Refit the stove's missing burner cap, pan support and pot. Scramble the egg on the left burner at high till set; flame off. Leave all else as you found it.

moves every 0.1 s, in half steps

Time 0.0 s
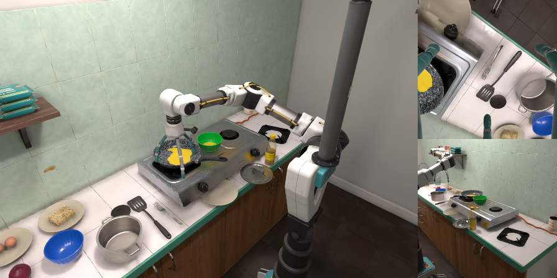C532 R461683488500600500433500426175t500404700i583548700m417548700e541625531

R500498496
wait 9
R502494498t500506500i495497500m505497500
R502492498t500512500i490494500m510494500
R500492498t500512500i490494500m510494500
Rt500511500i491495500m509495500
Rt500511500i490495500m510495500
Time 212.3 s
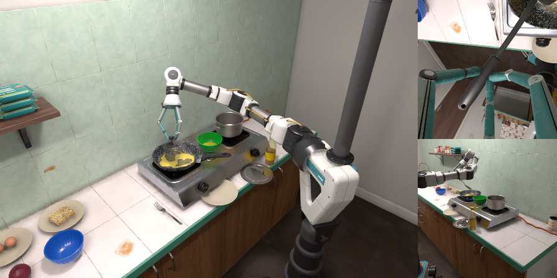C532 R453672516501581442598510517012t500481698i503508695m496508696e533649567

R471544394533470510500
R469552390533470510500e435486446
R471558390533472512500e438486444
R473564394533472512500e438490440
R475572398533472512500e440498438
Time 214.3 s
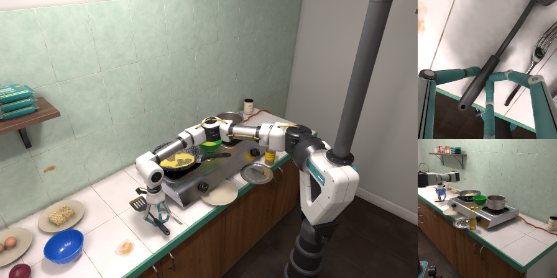C532 R437753466500600500574500567012t500481698i503508695m496508696e500666528

R502524498e498508496
R502514500
R502506498
hold
hold
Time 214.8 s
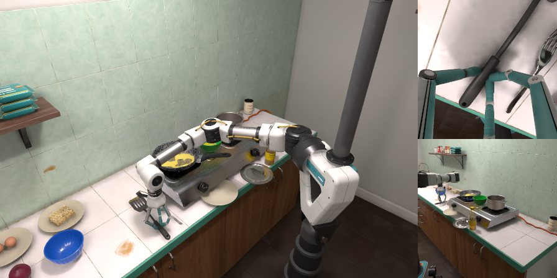C532 R437757466500600499574501567012t500481698i503508695m496508696e500667528

R502498498
hold
hold
hold
hold
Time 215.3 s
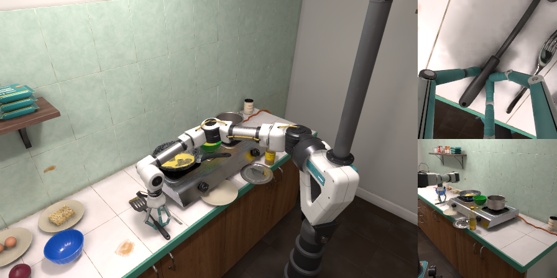C532 R437757466500600499574501567012t500481698i503508695m496508696e500667528

R502498500
hold
hold
Rt500537484i470477479m532476479
Rt500518494i490488493m512488493
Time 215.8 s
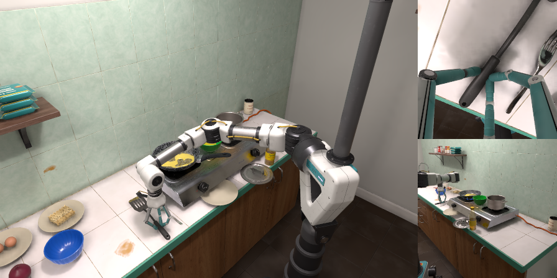C532 R437757466500600499574501567012t500481698i503508695m496508696e500667528

Rt500496500i515503502m487502502
Rt500488502i524508505m478507504
Rt500487502i527509505m475508504
Ri516506502m484507502
Rt500499500i503501500m496502500
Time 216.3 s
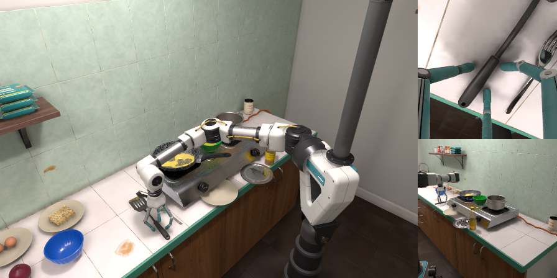C532 R437757466500600499574501567052t500468700i528516700m472515700e500667528

Ri498499500m502500500
R502494498i497499500m503499500
R502490498
R502482498
R504474500
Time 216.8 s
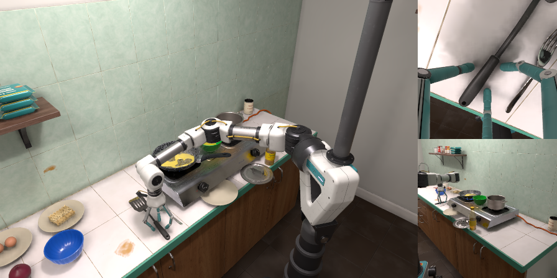C532 R437756466500600499574500567051t500468700i528516700m473516700e500666528

R504460500
R502444498
R502426498t500497500i503502500m497502500
R502410498
R502404498t500497500
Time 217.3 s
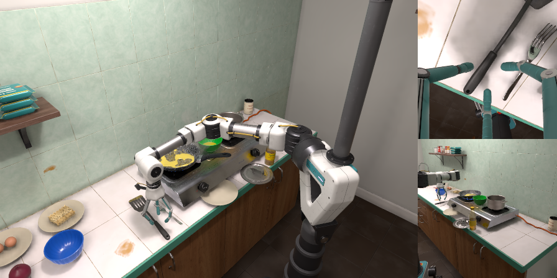C532 R437744466500600499574501567056t500466700i530517700m470517700e500661529

R502406498
R502420498
R504440498
R504460498
R502478498
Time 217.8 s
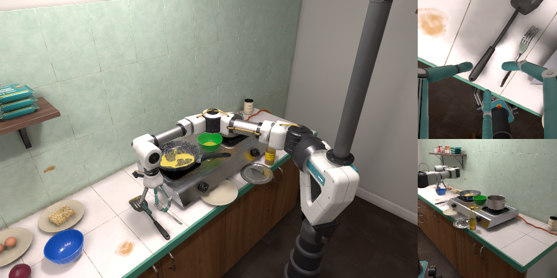C532 R437728466500600499574501567058t500465700i530518700m470518700e500655530

hold
hold
hold
hold
B495500500
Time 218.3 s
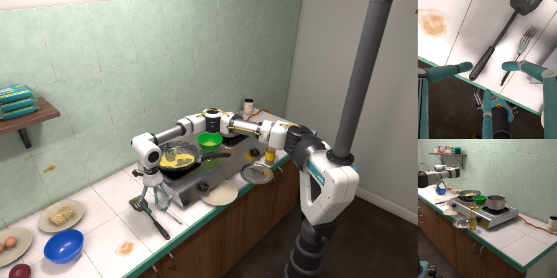C532 R437727466500600499574501567058t500465700i530518700m470518700e500654530

B486501500
B475502500
B465503500
B456503500
B449504500
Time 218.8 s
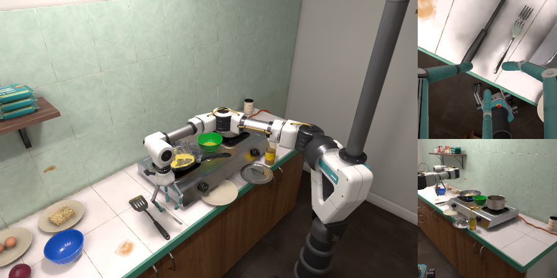C532 R451727468500600499574500567058t500465700i530518700m470518700e515654532

B443504500
B437505499
B434505499
B432505500
B432505500
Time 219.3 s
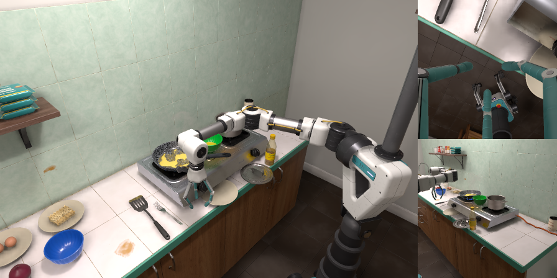C532 R485727473500600499574501567058t500465700i530518700m470518700e549654536

B434505500
B438505500
B442504499
B448504499
B456503500
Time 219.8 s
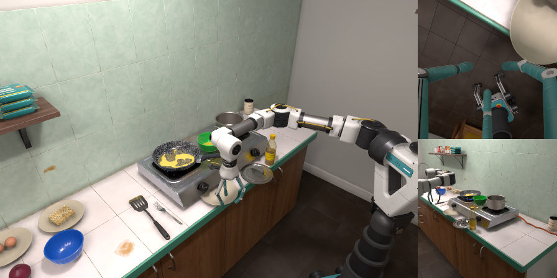C532 R518727477500600499574501567058t500465700i530518700m470518700e582654540

B464503500
R500500498 B474502500
B484501500
hold
hold
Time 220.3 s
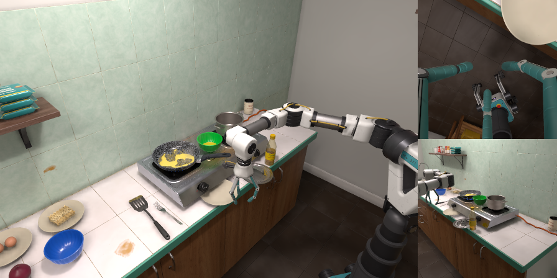C532 R531727478500600499574501567058t500465700i530518700m470518700e594654541

hold
hold
hold
hold
hold
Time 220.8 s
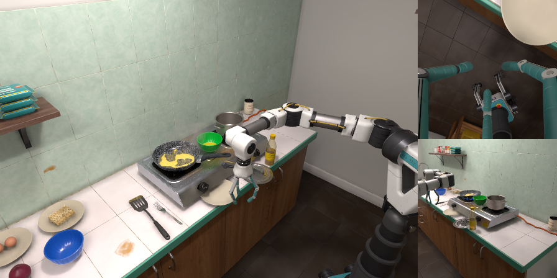C532 R530727478500600499574501567058t500465700i530518700m470518700e594654542

R498496502506498502500
R491496507512494507500
R479496515523486512500
R470498522535480518500
R460500529545476523500
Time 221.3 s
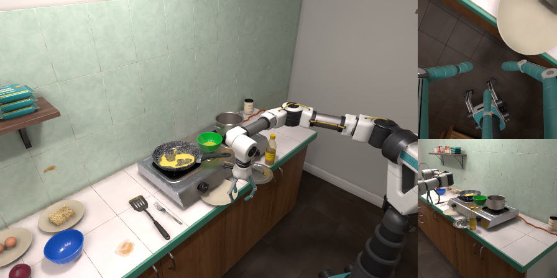C532 R526727482494599511569497572058t500465700i530518700m470518700e593652538

R454504535552472528500
R449510541556470530500
R447514543558468530500
R447520545558468530500
R447526545558468530500
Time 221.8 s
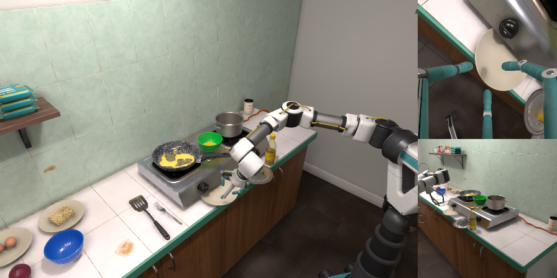C532 R513729493468584544555478581058t500465700i530518700m470518700e590648530

R449532547556470530500
R449536547552472530500
R449540549544476525500
R451540549535480518500
R453540547523488512500
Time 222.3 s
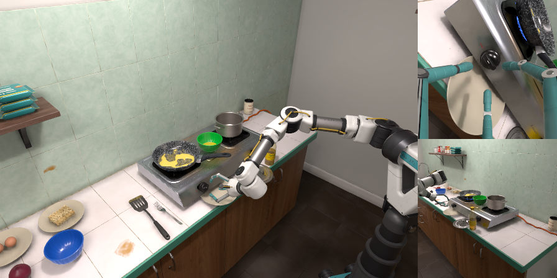C532 R501735504445557561545460579058t500465700i530518700m470518700e587652524

R457536545512492507500
R463530540
R470526536502498502500
R478518527
R485512517
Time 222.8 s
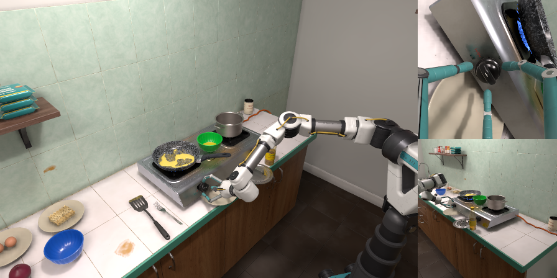C532 R491743514440550562544455578058t500465700i530518700m470518700e587658523

R491506509
R496502506t500503500i497498500m503498500
Rt500508500i492495500m507495500
Rt500512500i489494500m511494500
Rt500507500i495497500m505497500
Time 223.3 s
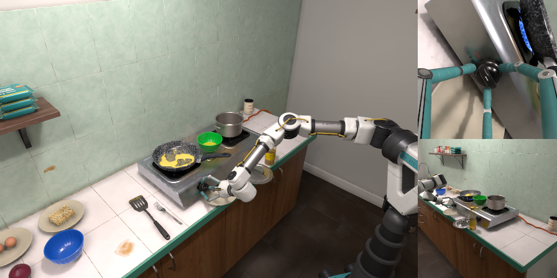C532 R489744515440550562543455578041t500473700i523513700m477513700e587659523

Rt500505499i493496498m507496498
Rt500510496i483491494m516491494
Rt500518494i474485490m525486490
Rt500518494i473485490m527485490
hold
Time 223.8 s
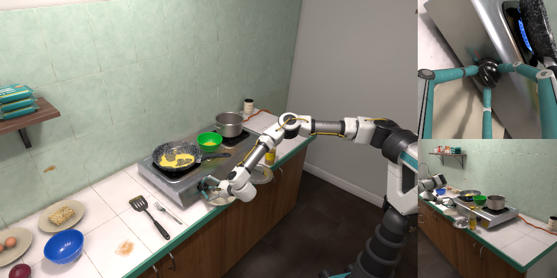C532 R489744515440550562544455578038t500477698i523513700m477512700e587659523

hold
hold
hold
R502496496
hold
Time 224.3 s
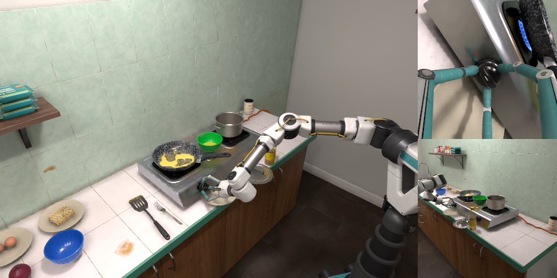C532 R489744515440550563544455578038t500477698i523513700m477512700e587659523

hold
R504496496496502504500
R504496496489506509500
R504496496483514517500
R502496496474520524500
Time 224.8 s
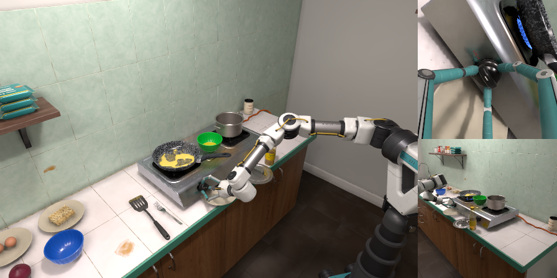C532 R489744515440550562549461578037t500477698i524512700m478513700e587659523

R502496496468526534500
R504496496463530540500
R504496496459532541500
R504496496459534543500
R504496496457534543500
